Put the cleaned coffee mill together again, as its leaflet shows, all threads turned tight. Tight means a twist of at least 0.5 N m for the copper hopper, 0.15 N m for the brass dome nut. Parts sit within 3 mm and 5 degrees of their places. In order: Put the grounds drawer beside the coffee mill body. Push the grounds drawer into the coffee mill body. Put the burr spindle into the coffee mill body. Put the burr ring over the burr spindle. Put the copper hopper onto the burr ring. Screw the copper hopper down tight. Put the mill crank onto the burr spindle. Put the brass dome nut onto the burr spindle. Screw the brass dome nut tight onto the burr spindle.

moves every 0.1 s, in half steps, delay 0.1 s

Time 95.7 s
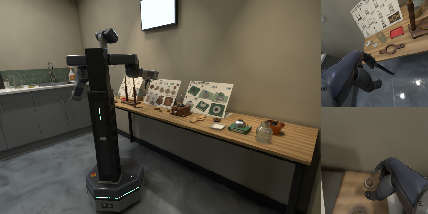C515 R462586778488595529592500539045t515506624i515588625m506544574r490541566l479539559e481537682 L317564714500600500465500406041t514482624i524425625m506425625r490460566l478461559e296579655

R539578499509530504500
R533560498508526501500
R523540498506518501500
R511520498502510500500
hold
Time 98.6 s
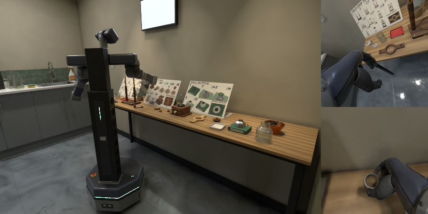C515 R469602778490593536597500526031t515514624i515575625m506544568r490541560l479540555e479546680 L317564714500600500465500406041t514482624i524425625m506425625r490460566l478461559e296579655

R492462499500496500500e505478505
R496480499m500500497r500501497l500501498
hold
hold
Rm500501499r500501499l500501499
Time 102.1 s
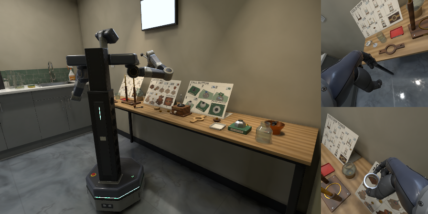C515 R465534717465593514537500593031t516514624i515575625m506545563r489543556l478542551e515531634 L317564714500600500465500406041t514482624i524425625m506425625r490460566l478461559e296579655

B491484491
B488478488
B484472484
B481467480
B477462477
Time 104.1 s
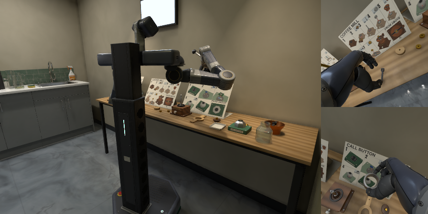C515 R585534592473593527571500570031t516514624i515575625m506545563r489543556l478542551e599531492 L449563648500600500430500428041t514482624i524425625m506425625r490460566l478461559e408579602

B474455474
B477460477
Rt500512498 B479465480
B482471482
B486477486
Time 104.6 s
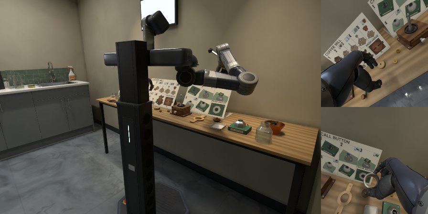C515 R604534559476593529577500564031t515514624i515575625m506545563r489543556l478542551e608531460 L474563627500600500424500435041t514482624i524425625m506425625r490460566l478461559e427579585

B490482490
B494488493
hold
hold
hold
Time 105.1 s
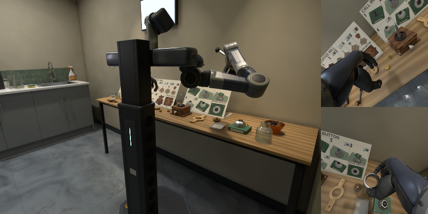C515 R610534548477593530579500561031t515514624i515575625m506545563r489543556l478542551e610530452 L481563620500600500422500437041t514482624i524425625m506425625r490460566l478461559e432579581

hold
hold
hold
hold
hold
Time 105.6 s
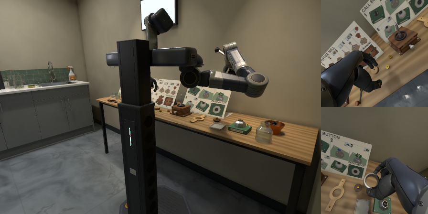C515 R609534548477593530579500561031t515514624i515575625m506545563r489543556l478542551e610531452 L480563620500600500422500437041t514482624i524425625m506425625r490460566l478461559e432579581

hold
R483504515500498500500
R463512534500494500500
R442520558500490500500
R427528576500488500500e517492572
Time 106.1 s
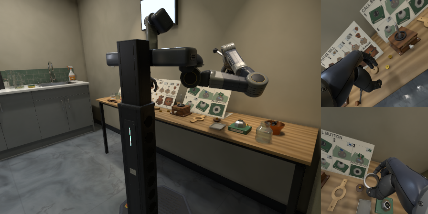C515 R604536554476593529577500564031t515514624i515575625m506545563r489543556l478542551e612531459 L480563620500600500422500437041t514482624i524425625m506425625r490460566l478461559e432579581

R417532586500486500500e514488586
R412532587500484498500e511494592
R412532587502484498500e504498598
R414532588502486500500e495496603
R414530588500486500500e489498604
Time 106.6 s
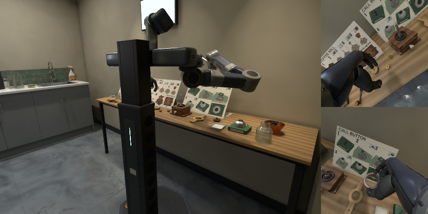C515 R581545577472593525567500574031t515514624i515575625m506545563r489543556l478542551e614529484 L480564621500600500422500437041t514482624i524425625m506425625r490460566l478461559e432579581

R414530588500484500500e478504606
R414532588502484500500e471506600
R414532588502486500500e463506597
R414532588502486500500e455506595
R419532586502486500500e448510590
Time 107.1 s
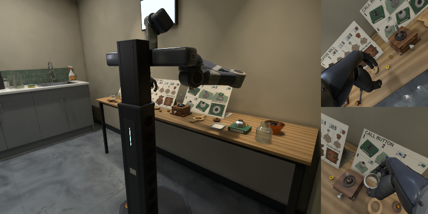C515 R557555602469593520556501583031t515514624i515575625m506545563r489543556l478542551e605529512 L480564621500600500422500437041t514482624i524425625m506425625r490460566l478461559e432579581

R431534572502488500500e452512572
R447540555502490500500e460516551
R472558529e475528526
R492576509e489542502
R502588498e496550491
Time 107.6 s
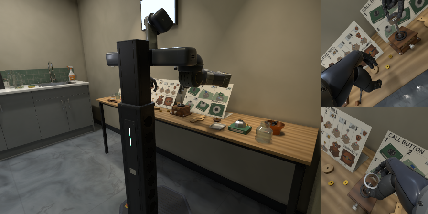C515 R542568617467593517548501588031t515514624i515575625m506545563r489543556l478542551e596535523 L480564621500600500422500437041t514482624i524425625m506425625r490460566l478461559e432579581

R503588496e496548489
R501572496e496538491
R500550498
R502526498
hold
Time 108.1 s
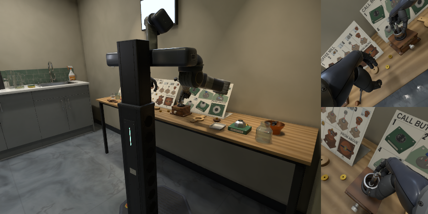C515 R542587618467593518548500588031t515514624i515575625m506545563r489543556l478542551e595545521 L480564621500600500422500437041t514482624i524425625m506425625r490460566l478461559e432579581

hold
R501496496
hold
R501504494501500504500
R503510493503500507500t502512499
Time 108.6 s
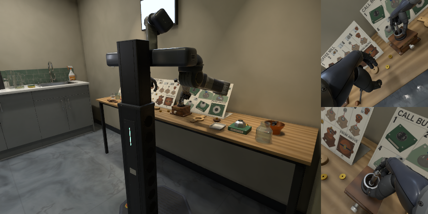C515 R543588617466592518548500588031t515514624i515575625m506545563r489543556l478542551e595545521 L480564621500600500422500437041t514482624i524425625m506425625r490460566l478461559e432579581

R503512494503500507500
R503510496
R500510498
R498510498
R498508498
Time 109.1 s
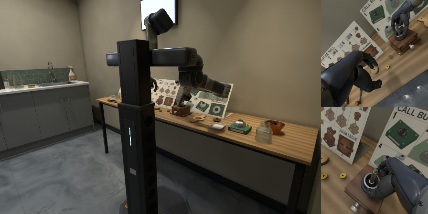C515 R543591617463591519548501588031t515514624i515575625m506545563r489543556l478542551e595548519 L480564621500600500422500437041t514482624i524425625m506425625r490460566l478461559e432579581

hold
hold
R498496498
R498488498
R500484498
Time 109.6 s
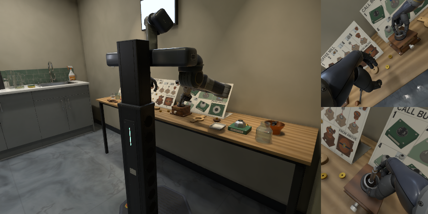C515 R543591617463591519548501588031t515514624i515575625m506545563r489543556l478542551e595548519 L480564621500600500422500437041t514482624i524425625m506425625r490460566l478461559e432579581

R503482496
hold
R501494496
Rt499497501i499507502m500499511r501497510l501497508
Ri499510502
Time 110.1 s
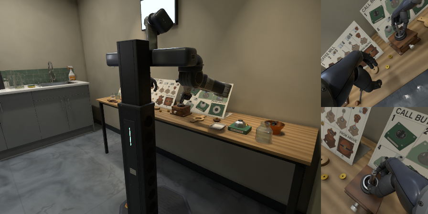C515 R543588617463591519548501588015t517525624i516566624m506544565r490542557l478541553e596547519 L480564621500600500422500437041t514482624i524425625m506425625r490460566l478461559e432579581

Ri499508501
Rt499498500m500500502r500500502
Rm500500501r500500501
R503494496t500495500i500505500
R507478493t500487500i500513500
R514466490t500487500i500513500
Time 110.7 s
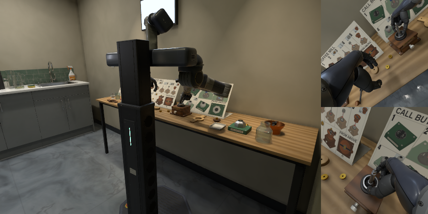C515 R544588616463591519548501588028t515518624i515576625m506544574r490540566l479539559e596546518 L480564621500600500422500437041t514482624i524425625m506425625r490460566l478461559e432579581

R514462488
R512468490
R507482495
hold
hold
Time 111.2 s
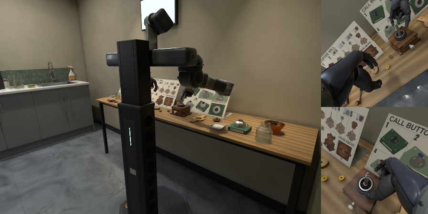C515 R547580615463591519548501588045t515506624i515587625m506544574r490540566l479539559e598544517 L480564621500600500422500437041t514482624i524425625m506425625r490460566l478461559e432579581

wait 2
Rt500497501i501504501m500500507
Rt500491501i504510501m499506526
Rt500486499i506515499m499531544
Rt500486498i506512499m501555542
Ri503507499m503551526
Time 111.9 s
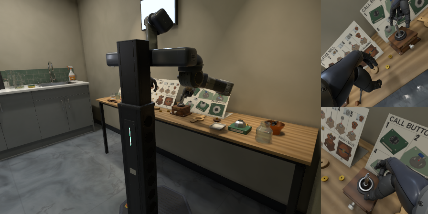C515 R547580615463591519548501588070t515495625i521601625m506558611r490540566l479539559e598544517 L480564621500600500422500437041t514482624i524425625m506425625r490460566l478461559e432579581

R501498496t500495499i502503499m500535506
Rm500515500
Ri501501500m499507499
R503498494500502500500t500505501i501496500m499494499 L500498502
R517500483500508498500t500511501i501490500m500489499e510496488 L503500515500498500500e487490506
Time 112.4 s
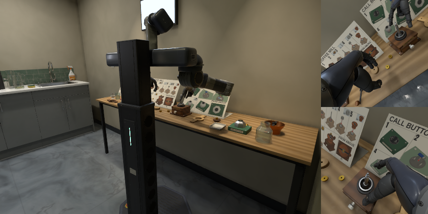C515 R547580615463591519548501588096t515488623i523603625m506605626r490540566l479539559e598544517 L480564621500600500422500437041t514482624i524425625m506425625r490460566l478461559e432579581

R539500465498516498500t500514501i500488500m500489500e520496471 L506502534500496500500e476482510
R563500445497524495500t500513500i500489500m500488500e527500454 L508506556500494500500e470472517
R580502430495532493500t500512500i500489500m500488500e529504442 L509508573500492500500e481472523
R590502423493536493500t500513500i500488500m500488500e530502437 L509508579502492500500e499476526
R592502422493536495500t500513500i500489500m500488500e527500434 L509506573502492500500e508480524
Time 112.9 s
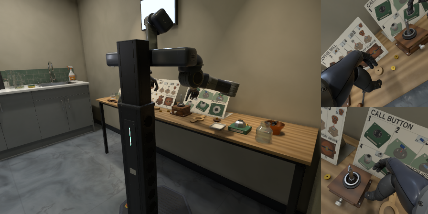C515 R562581602472593524566500575063t515507624i524585626m506586625r490540566l479539559e606544503 L482565635500600499426499433041t514482624i524425625m506425625r490460566l478461559e427572586

R594502420493538495500t500511500i500494500m500489500e523498433 L506504552
R595502418491538494500t500503500i500498500m500498500e519498434 L504502531502496500500
R594502420491538494500t500498500i500499500m500499500e516496438 L502498513
R594502420491538494500t500498500m500499500e512496439
R594502420491538494500t500504499i500497499m500496499r500500499e510492439
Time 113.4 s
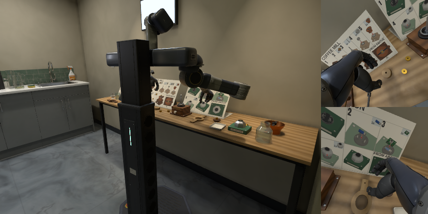C515 R589582581485596526588501547045t515517624i524577626m506577625r490540566l479539559e611544485 L483566646499600500428499430041t514482624i524425625m506425625r490460566l478461559e428570589

R594504422491538496500t500504500i500497500m500497500r499500500e507490442
R594502422490538498500t500504500e502496447
R594502422490538498500t500499500i500500501r500500501e499496449
R594502422490538498500t499500500i500499500e499492453
R594502422490538498500e498492457
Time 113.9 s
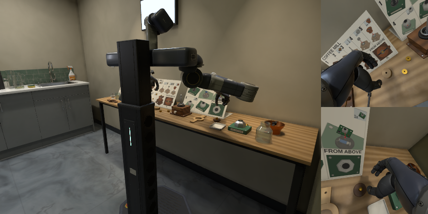C515 R615583560496598521599501513039t515520624i524574626m506573625r490540566l479539559e611542469 L483566646500600500428500430041t514482624i524425625m506425625r490460566l478461559e428570589

R594502424490538498500t500501500e499488463
R594504424490538498500e498490469
R594508422490538500500e497494473
R594508424491538502500e498494479
R594510424491538502500e499494486
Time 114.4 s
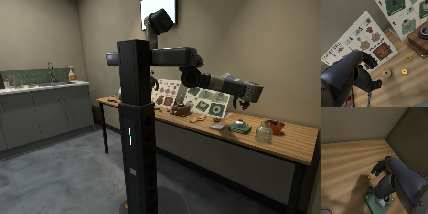C515 R642584539502599512597501477038t515520624i524573625m506573625r490540566l479539559e610540460 L483566646499600500428500430041t514482624i524425625m506425625r490460566l478461559e428570589

R594512424491536502500e499494494
R594516424491536502500e502494502
R591518426491538502500e504494511
R587518429491536502500e506496522
R577516437493530503500e506494523
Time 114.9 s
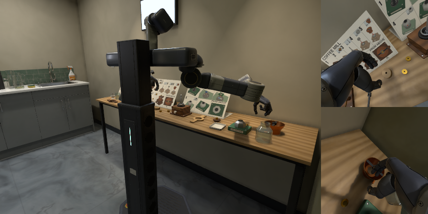C515 R668589518501600503583501444038t515520624i524573625m506573625r490540566l479539559e611539460 L483566646499600500428500430041t514482624i524425625m506425625r490460566l478461559e428570589

R556512454496522501500
R534506472496514499500
R514500488498506498500
hold
R498498500
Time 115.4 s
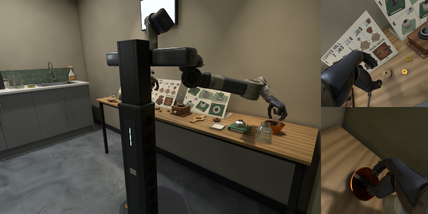C515 R679591509500600500574500432038t515520624i524573625m506573625r490540566l479539559e612538463 L483566646499600500428500430041t514482624i524425625m506425625r490460566l478461559e428570589

R498500500500500500500
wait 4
R498498500
hold
R498498500
hold
R498498500
hold
R498510500
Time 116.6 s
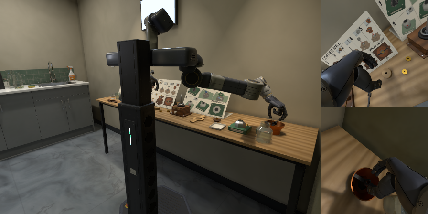C515 R679591510500600500574500432038t515520624i524573625m506573625r490540566l479539559e612538464 L483566646499600500428500430041t514482624i524425625m506425625r490460566l478461559e428570589

R496528499
R496538499
R498536500
R498522500
hold
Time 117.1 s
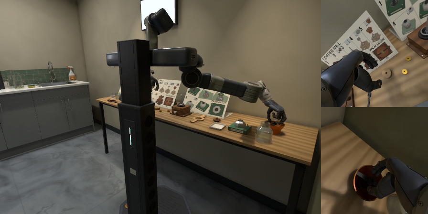C515 R679599510500600500574500433038t515520624i524573625m506573625r490540566l479539559e611542465 L483566646499600500428500430041t514482624i524425625m506425625r490460566l478461559e428570589

R498500500
Rt500501500i500498500m500499500
Rt500509500i500490500m500490500
Rt500511500i500488500m500488500
Rt500511500i500492500m500489500
Rt500503500i500495500
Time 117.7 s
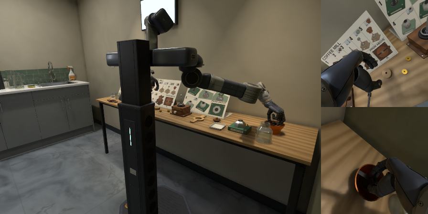C515 R679600510500600500574500432020t515528624i524563626m506563625r490540566l479539559e611542465 L483566646499600500428500430041t514482624i524425625m506425625r490460566l478461559e428570589

Rt500503499i500498499m500499499r500500499
R498498498t501510496i499494498m500495497r500500498l500501498
Rt502518494i498492497m499492496r500500497l501500497
Rt502518494i498492497r500500497l501501497
R498486498t502518494i499491497m499491496r500500497l501501497
R498470498t501517495r500500497
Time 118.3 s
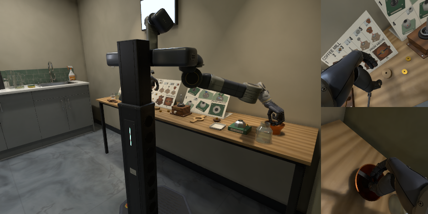C515 R679599510500600500574500432016t515531623i523561625m505562625r490540562l479540556e611542465 L483566646499600500428500430041t514482624i524425625m506425625r490460566l478461559e428570589

R498450500t500511497i499493498m500493497r500500497l500500498e507472497
R498436500t501513496r500500497l500500498e509462498
R498438500t501515496i498492498m500492497l500500498
R498454500t502518494i499491497m500491496r500501497l500501498
R496474499
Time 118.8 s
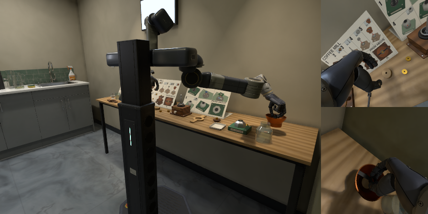C515 R679586510500600500574500432016t515531624i523561625m506562625r490540558l479540552e612535463 L483566646499600500428500430041t514482624i524425625m506425625r490460566l478461559e428570589

Ri499490497m500490496l500501499
Rt501518494r499501499l500501499
R498498498
hold
Rt502518494r500502499
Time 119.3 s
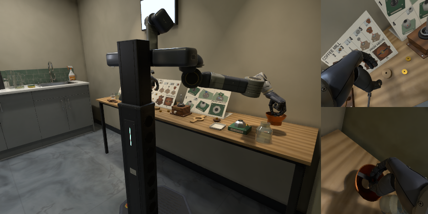C515 R679585510500600500574500432015t514531624i524560625m506562625r490541557l478542551e612535463 L483566646499600500428500430041t514482624i524425625m506425625r490460566l478461559e428570589

R493496503500498500500
R477490514500492500500
R458482531500484500500
R433472550500472500500
R414466565500464500500e501492496
